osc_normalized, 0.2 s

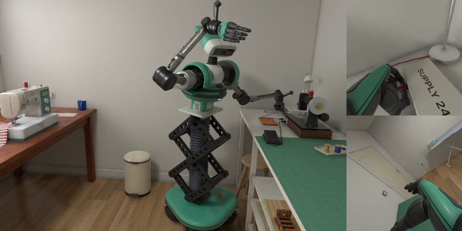R 422 -421 622, 94 27 -20, 26 -96 -9, 96, tips 15 -12 123, 21 106 124, 4 106 125, -13 107 122, -28 104 102. L 306 824 14, 30 20 -93, 53 -85 -1, 1, tips 16 -35 105, 19 -57 108, 7 -45 62, -10 -43 56, -22 -42 51. Base. Camera 884 -1580 555, -57 78 -25, 81 59 1

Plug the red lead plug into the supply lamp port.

[0.000, 0.000, 0.000, 0.000, 0.000, 0.000, -1.00, 0.000, 0.000, 0.000, 0.000, 0.000, 0.000, 0.000, 0.000, 0.000, 0.000, 0.000, 0.000, 0.000, 0.000, 0.000, -0.034, -0.008, 0.000, 0.000, 0.000, 0.000, 1.00, 0.000, 0.000, 0.000, 0.000, 0.000, 0.000, 0.000, 0.000, 0.000, 0.000, 0.000, 0.000, 0.000, 0.000, 0.000, 0.000, 0.000, -0.001]
